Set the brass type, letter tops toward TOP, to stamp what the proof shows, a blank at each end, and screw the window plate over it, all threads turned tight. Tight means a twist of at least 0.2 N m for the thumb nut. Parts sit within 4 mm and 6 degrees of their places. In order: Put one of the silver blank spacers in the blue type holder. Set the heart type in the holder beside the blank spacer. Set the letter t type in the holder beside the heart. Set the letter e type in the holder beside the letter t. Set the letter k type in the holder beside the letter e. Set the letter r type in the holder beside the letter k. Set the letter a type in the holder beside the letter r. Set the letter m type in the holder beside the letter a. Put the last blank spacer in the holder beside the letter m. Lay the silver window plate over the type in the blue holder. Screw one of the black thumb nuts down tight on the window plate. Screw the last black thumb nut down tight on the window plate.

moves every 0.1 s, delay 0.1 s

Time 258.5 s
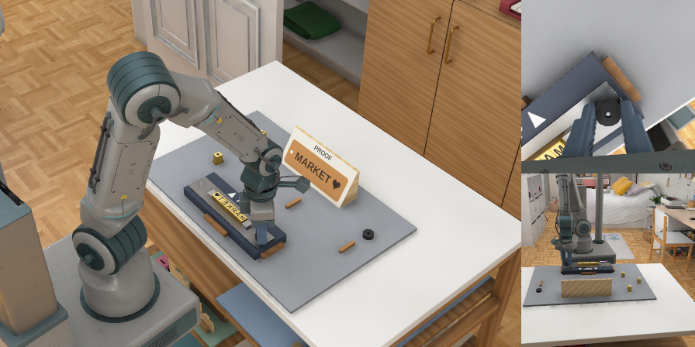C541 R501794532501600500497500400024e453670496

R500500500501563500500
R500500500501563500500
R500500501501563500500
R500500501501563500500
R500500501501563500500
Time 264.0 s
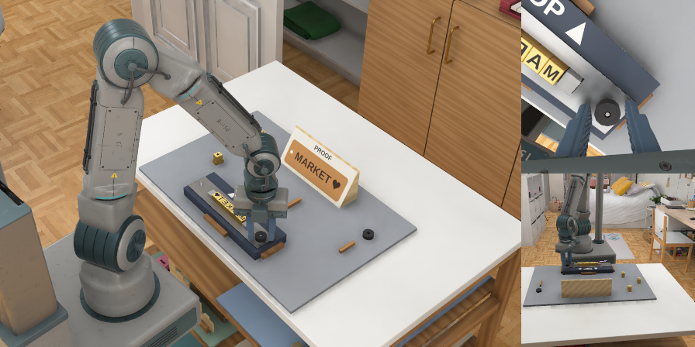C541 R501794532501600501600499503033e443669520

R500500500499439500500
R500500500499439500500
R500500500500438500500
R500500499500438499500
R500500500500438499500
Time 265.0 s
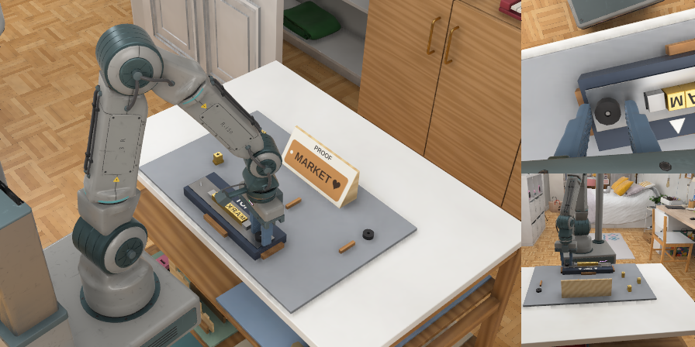C541 R501794532501600501439500579033e446669514

R500500500499438500500
R500500500499439500500
R500500500500439500500
R500500500500438499500
R500500500500438499500
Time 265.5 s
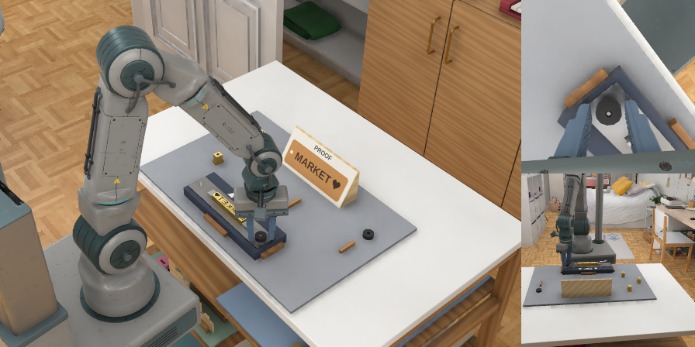C541 R501794532501600500402501482033e446669513

R500500500500438499500
R500500500500438500500
R500500500500439500500
R500500500500447499500
R500500500500459499500
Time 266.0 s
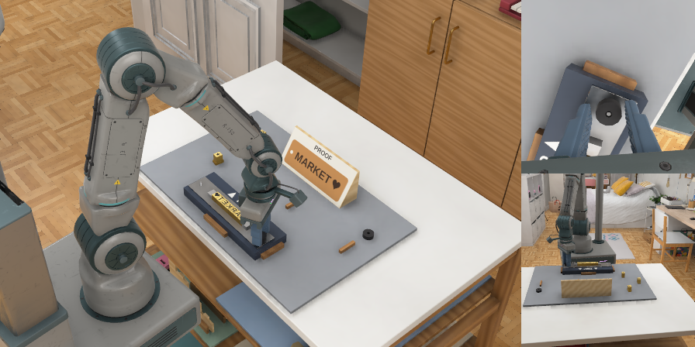C541 R501794532501600501461501408033e447669511

R500499500500476500500
hold
R500500500500498500500
hold
R500500500500500500467
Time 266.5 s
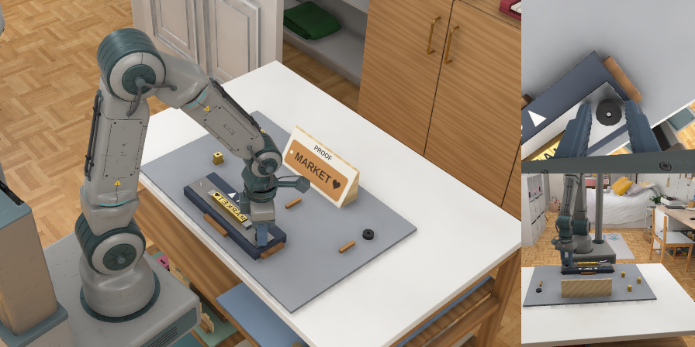C541 R501794532501600501511501401033e447669510

hold
hold
hold
R500500500500501500500
R500500500500514500500
R500500500500530500500
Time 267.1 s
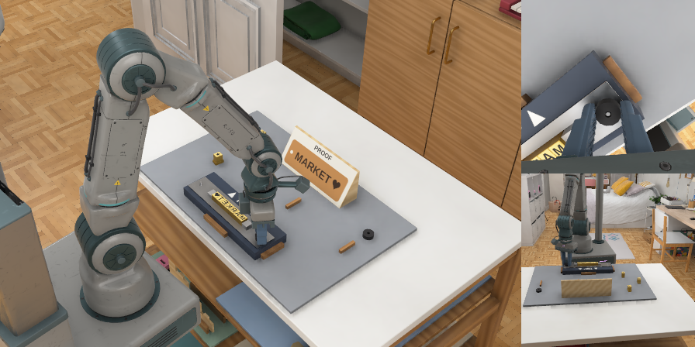C541 R501794532501600501510501401024e447669510

R500500500500545500500
R500500500500554501500
R500500500500558501500
R500500500500558500500
R500500500500559500500
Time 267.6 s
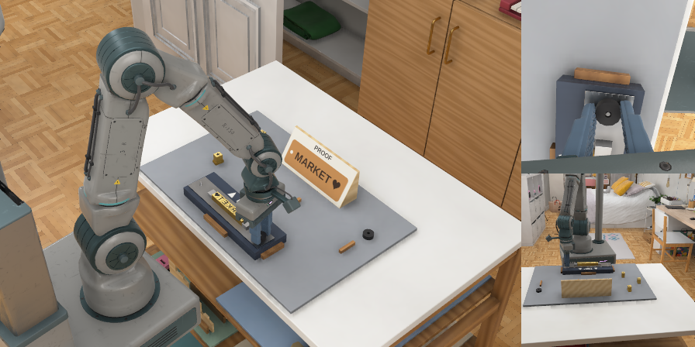C541 R501794532501600500430501429024e447669511

R500500500501559500500
R500500500501559501500
R500500500501559501500
R500500500500559501500
R500500500500559501500e498501507
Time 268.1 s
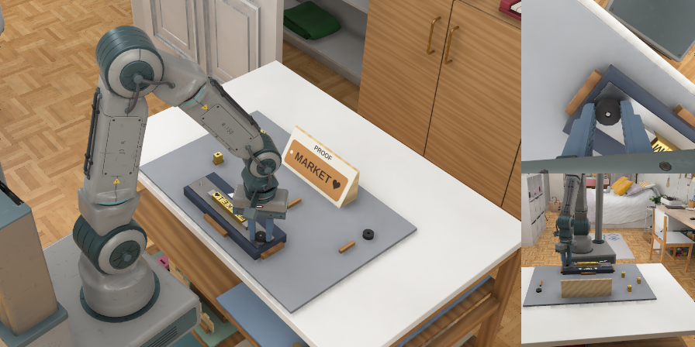C541 R501794532501600501403501525024e446669513

R500500500500559501500
R500500500501559501500
R500500500501559501500
R500500500501558501500
R500500500501559501500
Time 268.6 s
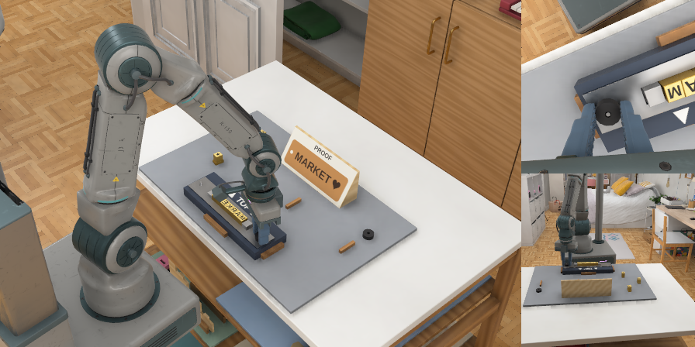C541 R501794532501600500473500596024e445669515

R501500500501559500500
R501500500501559500500
R501500500501559500500
R501500500501559500500
R500500500501559500500
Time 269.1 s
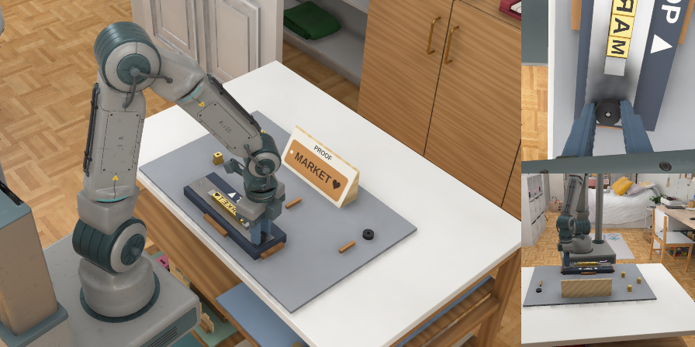C541 R501794532501600500570499572024e445669517

R500500500501559500500
R500500500501558500500
R500500500501558500500e497501510
R500500500501559501500
R500500500500559501500
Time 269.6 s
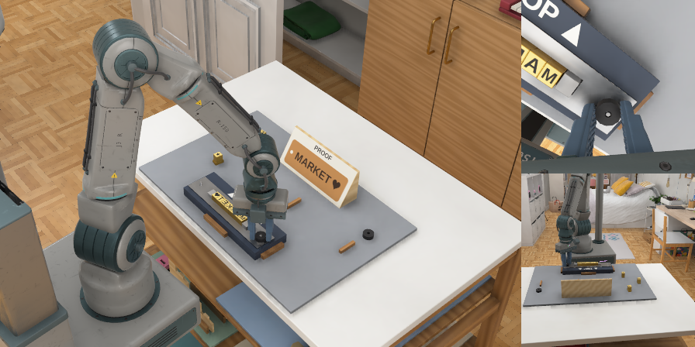C541 R501794532501600501597499476024e443669520

R500500500500559501500
R500500500500552500500
R500500500500540500500
R500500500500524500500
hold
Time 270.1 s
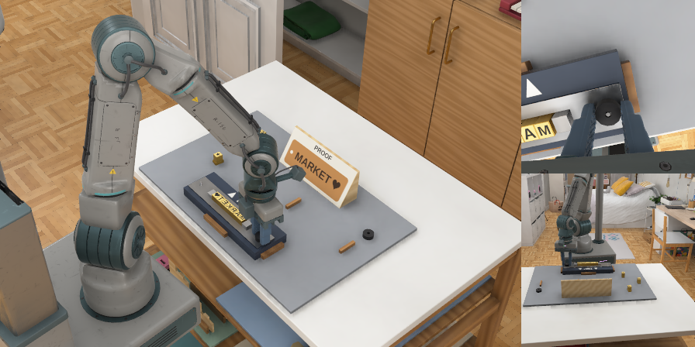C541 R501794532501600501546500411025e441670525

hold
R500500500500501500511
hold
hold
R500494500
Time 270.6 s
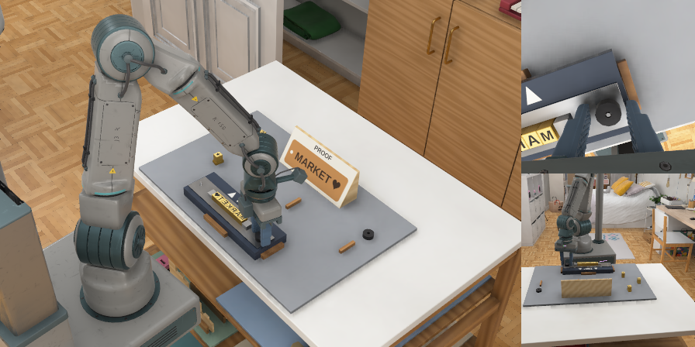C541 R501794532502600501542500409035e441670526

R500486500
R501486500500498500500
R504491500500496501503
R516497503500485500500
R530499505500471500500
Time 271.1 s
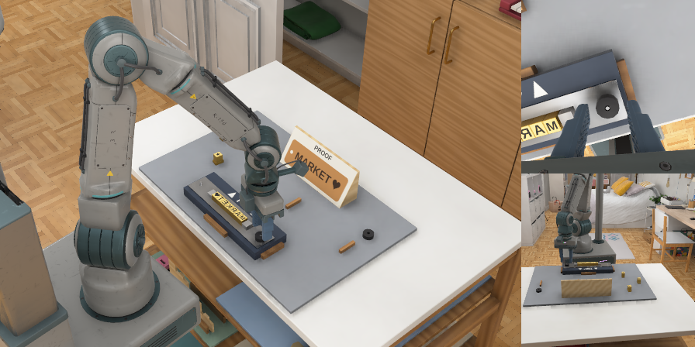C541 R503789532501600501546500411038e439669522

R544500506500457500500
R553500508500448500500
R557500508500443499500
R558500509500441499500
R558500509500441499500
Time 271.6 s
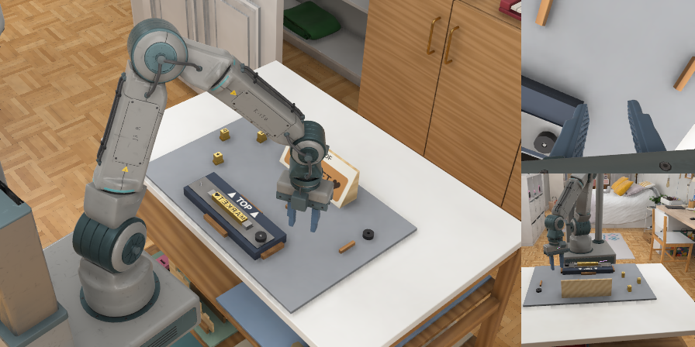C541 R527789536501600500597499475038e455675532

R558500509500441499500
R556504508500443499500
R554509507500446499500
R542515506500457500500
R529518504500470499500
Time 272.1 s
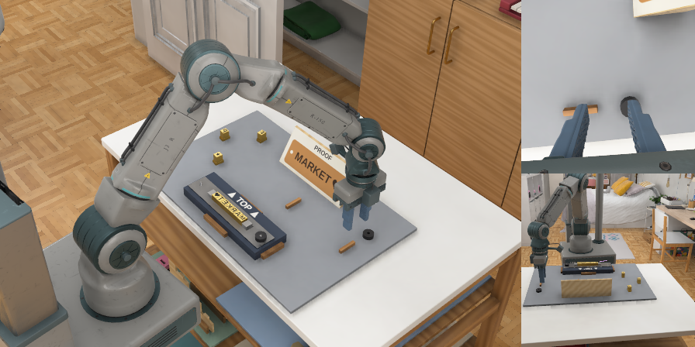C541 R553791540501600500579499561038e477687534

R514514503501484499500
hold
hold
hold
R500507499499503500500
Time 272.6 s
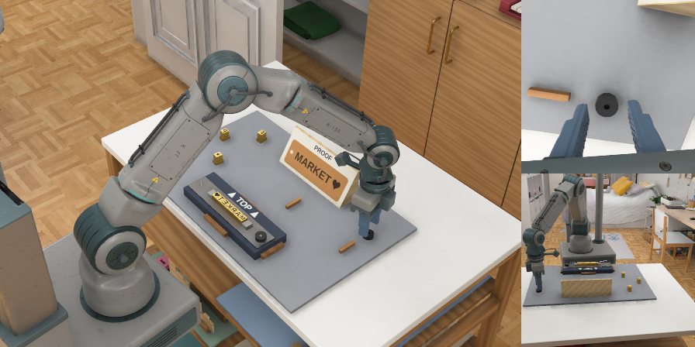C541 R561796541501600501559499581038e485692533

R501513498499505500500
R501514498
R500509499500502500500
hold
hold
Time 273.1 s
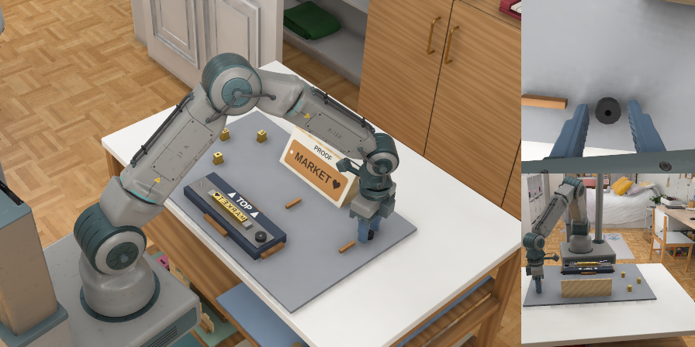C541 R561801541501600500563499578038e487694534

R500500500
R500500500500500500461
hold
hold
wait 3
R499490500500498500500
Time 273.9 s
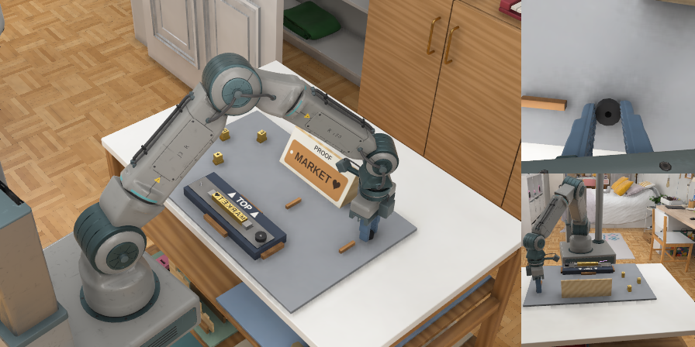C541 R561801541501600500563499578024e487695535

R496480501500494500500
R487469504500482500500
R478466508500468500500
R470475511500455500500
R464489513500448500500
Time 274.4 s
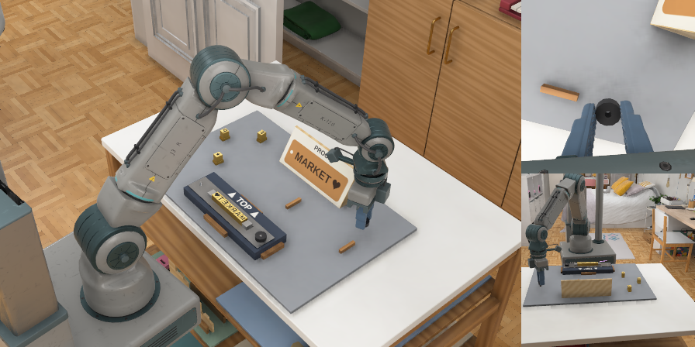C541 R557790543501600500542499591024e480688531

R462498514500444500500
R461499515500443500500
R461499515499442500500
R462500514499443500500
R462500514500443500500
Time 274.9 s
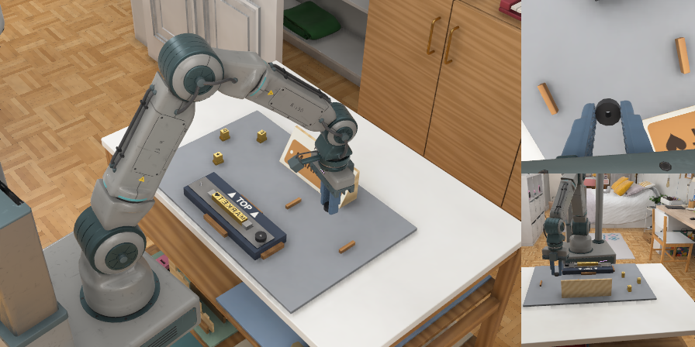C541 R537787550501600500448500585024e469679524

R461500514500443500500
R461500514500442500500
R462500514500442500500
R462500514499443500500
R462499514499443500500
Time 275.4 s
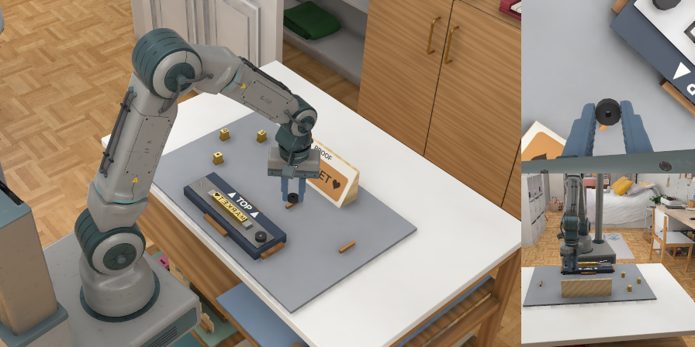C541 R518787557501600501400501499024e460673519

R462499515500443500500
R462500514500443501500
R461500514500443501500
R461500515500443500500
R462500514500443500500
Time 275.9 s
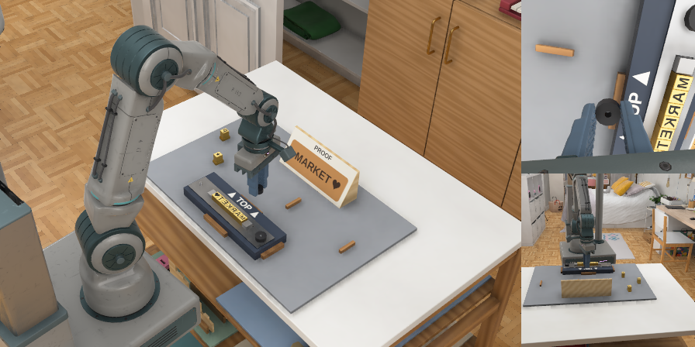C541 R498787565501600500448501414024e452670516

R462500514500442500500
R462500514500442500500
R462500514500443500500
R463500514500445500500
R466501513500449500500
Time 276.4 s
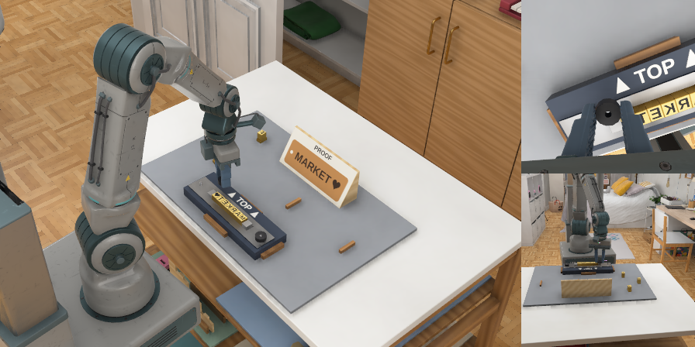C541 R478787572502600501547500412024e445669515

R474504510500461500500
R483507506500474501500
R492506503500487501500
hold
hold
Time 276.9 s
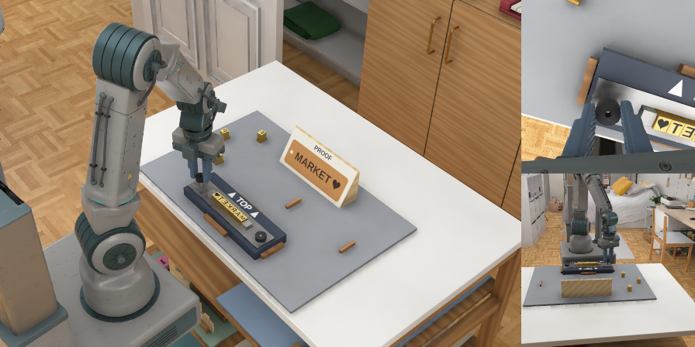C541 R466790576501600501589500455024e445669517

hold
R500502500
R500504499
R500505499
R500505500
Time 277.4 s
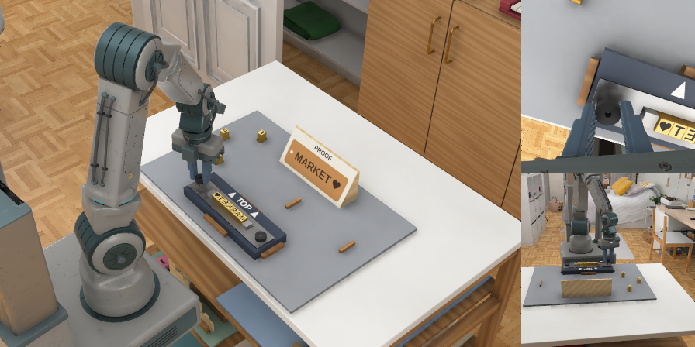C541 R466791576501600501589500455024e445669517

R500506500
R500506500
R500504500
hold
hold
R500501500500517500500
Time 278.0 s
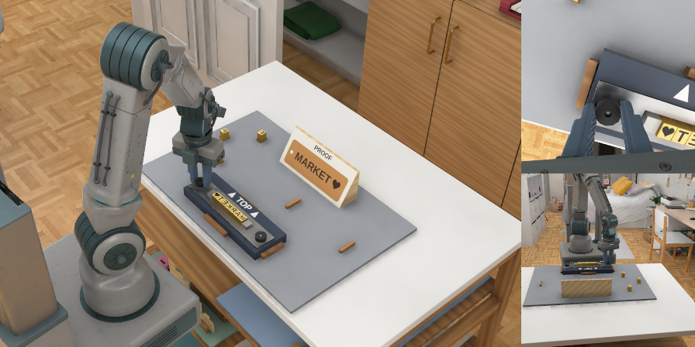C541 R466793576501600501589500455024e448670519

R501500500500535500500
R501500500500550500500
R501500500501557500500
R501500500501560500500
R500500500501560500500
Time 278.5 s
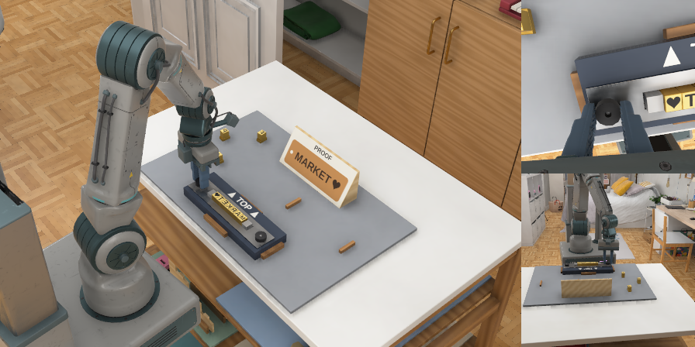C541 R466793576501600501555500416024e446669519

R500500500501561500500
R500500500501561501500
R500500500501561501500
R500500500501560500500
R500500500501560500500
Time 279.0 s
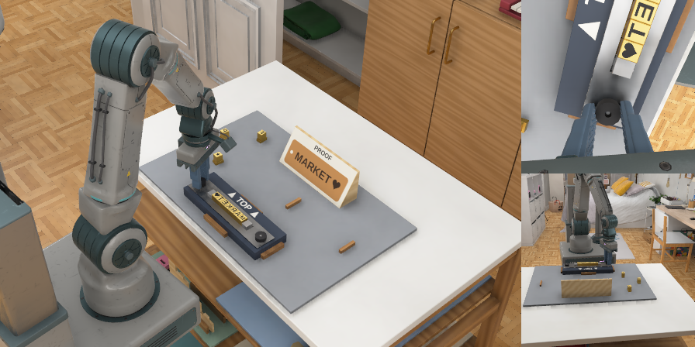C541 R466793576501600501452501412024e443669521

R500500500501561500500
R500500500501561500500
R500500500501560500500
R500500500501560501500
R500500500500561501500
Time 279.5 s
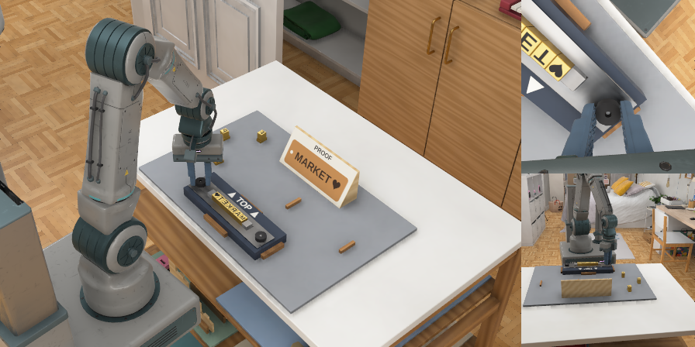C541 R466793576501600501401501511024e441669521

R500500500500561501500
R500500500501561501500
R500500500501560501500
R500500501501560501500
R500500501501561501500
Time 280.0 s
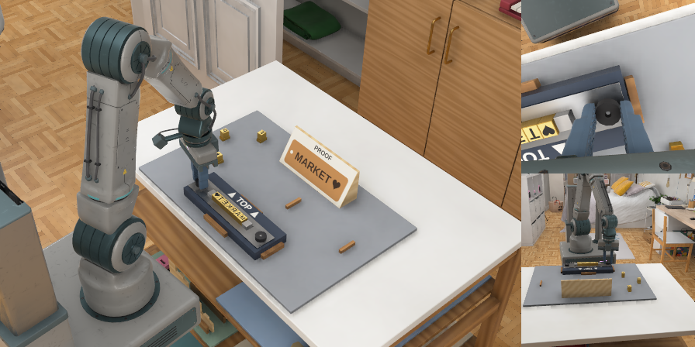C541 R466793576501600501462500593024e439669522

R500500501501561501500
R500500501501561501500
R500500500501561501500
R501500500501560500500
R501500500501560500500
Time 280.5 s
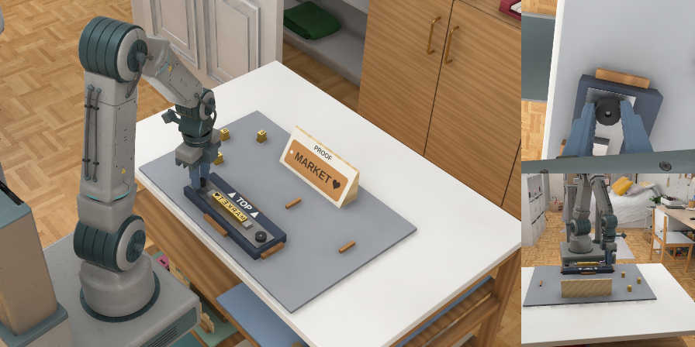C541 R466793576500600501564499577024e438669523

R501500500501561500500
R501500500501558500500
R500500500501542500500
R500500500500525500500
R500500500500516500500
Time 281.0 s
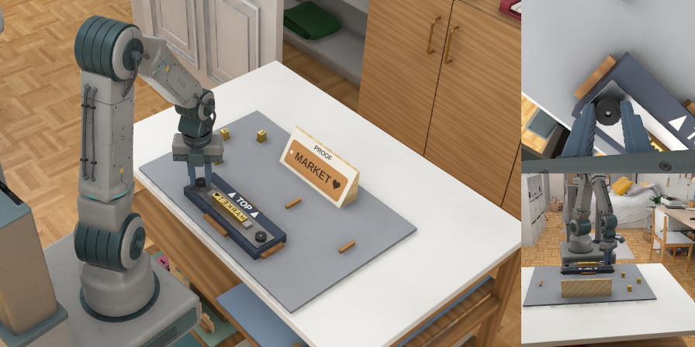C541 R466793576501600502600499490024e436669524

R500500500500514500500
R500500500500514501500
R500500500500514501500
R500500500500514501500e493501504
R500501500500514501500e486502508
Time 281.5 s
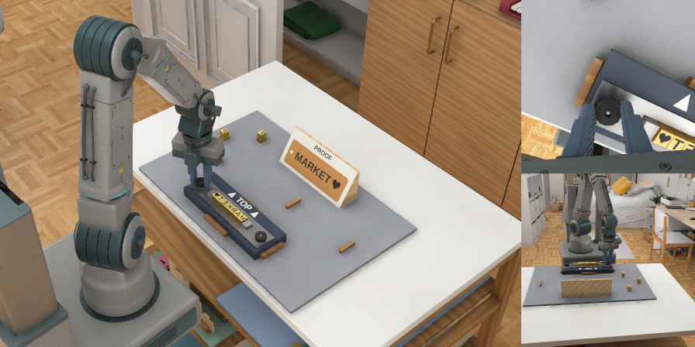C541 R466793576501600501593500464024e436669524

R500501500500514500500e480503512
R500501500500515500500e476503515
R500501500500517501500e473505517
R500501500500517501500e472507518
R500500501500513500500
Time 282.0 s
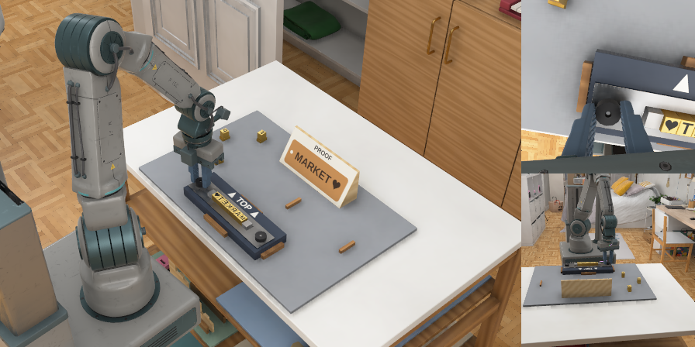C541 R466793576501600501582500443024e426671530

Re490503507
hold
hold
R500500501500500500510
R500500501500500500509
